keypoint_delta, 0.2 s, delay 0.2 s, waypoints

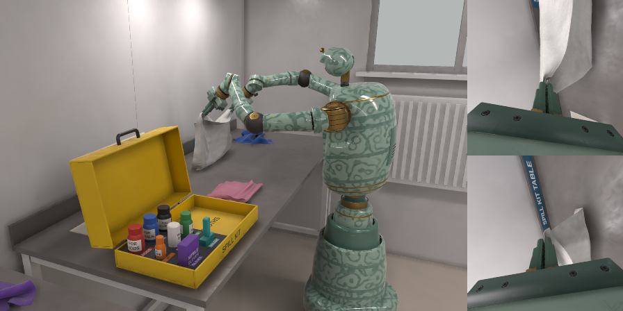R -12 416 2219, -62 72 30, 65 69 -32, 3. L -139 378 1944, -62 73 29, 42 62 -66, 2. Base. Camera 667, 0 30 96, 100 1 0

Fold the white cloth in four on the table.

R539521484520523490516514492 L543522482519515492520524487 B500500500
